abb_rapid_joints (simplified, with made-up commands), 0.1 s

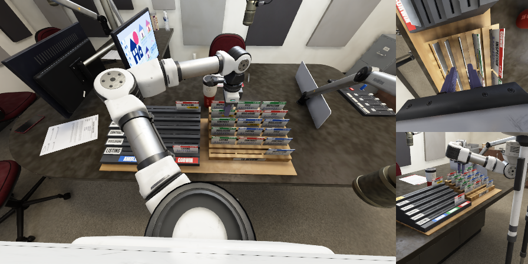R joints -42 106 85 108 74 89 23, 695 -115 213, 1 -1 -100, 100 0 1, 26. Torso joints 610. Base. Head 2 52. Camera 245 2 634, 61 2 -79, 3 -100 0
MoveAbsJ [-41.8,105.7,85.4,108.1,73.8,89.0,22.9], v10, fine, tool0;
g_MoveTo 26.2;
Set_torso [610.3];
Set_base [0.0,0.0,0.0];
Set_head [1.7,52.4];

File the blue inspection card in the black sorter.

MoveAbsJ [-35.8,105.8,86.7,110.3,74.1,87.0,15.2], v400, fine, tool0;
Set_base [-0.1,0.1,0.0];
